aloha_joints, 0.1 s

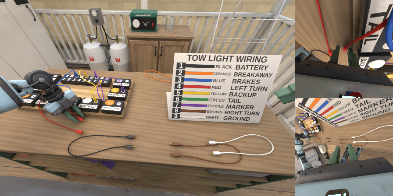R joints 129 81 -86 108 -54 84 -149, 424 -342 1119, 10 58 -81, 3 -82 -58, 26. L joints 94 68 -81 97 -75 80 -87, 452 355 886, -14 -36 -92, 93 -38 1, 26. Torso joints 435. Base. Head 5 47. Camera 178 7 1345, 68 6 -73, 8 -100 0
[1.647, 1.188, -1.417, 1.688, -1.311, 1.389, -1.526, 0.24, 2.251, 1.415, -1.506, 1.893, -0.943, 1.463, -2.593, 0.23, 0.435, 0.000, 0.000, 0.000, 0.083, 0.822]

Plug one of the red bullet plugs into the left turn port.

[1.646, 1.188, -1.418, 1.688, -1.311, 1.388, -1.526, 0.24, 2.250, 1.415, -1.506, 1.893, -0.943, 1.463, -2.594, 0.23, 0.435, 0.000, 0.000, 0.000, 0.083, 0.822]
